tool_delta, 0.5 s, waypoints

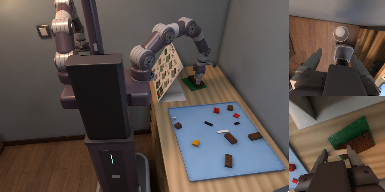R 344 814 1207, -9 100 -3, 2 3 100, 63. L -452 690 1332, 0 100 0, 100 0 3, 94. Base. Camera 886, -2 62 79, 100 4 0

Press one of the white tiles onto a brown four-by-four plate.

R504519502501503465490 L500500500 B500500500
